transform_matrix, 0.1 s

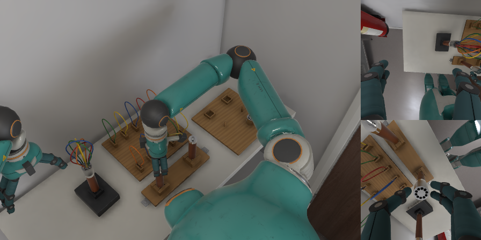R 351 -99 172, 0 1 -100, -83 56 0, 38, tips 0 -28 146, 12 27 147, -12 27 147. L 430 209 353, 2 1 -100, 0 -100 -1, 126, tips 0 75 145, 12 -74 147, -12 -74 147. Base. Camera -105 275 1155, 42 -43 -80, -72 -70 0
right matrix: -0.558 -0.830 0.005 0.351 -0.830 0.558 0.010 -0.099 -0.011 0.002 -1.000 0.172; gripper: 0.038; thumb: 0.000 -0.028 0.146; index: 0.012 0.027 0.147; middle: -0.012 0.027 0.147
left matrix: 1.000 0.000 0.017 0.430 0.000 -1.000 0.009 0.209 0.017 -0.009 -1.000 0.353; gripper: 0.126; thumb: 0.000 0.075 0.145; index: 0.012 -0.074 0.147; middle: -0.012 -0.074 0.147
base: 0.000 0.000 0.000

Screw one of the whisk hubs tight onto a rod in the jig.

right matrix: -0.141 -0.990 0.008 0.351 -0.990 0.141 0.006 -0.099 -0.007 -0.007 -1.000 0.172; index: 0.012 0.026 0.147
left matrix: 1.000 0.001 0.016 0.430 0.001 -1.000 0.009 0.209 0.016 -0.009 -1.000 0.352
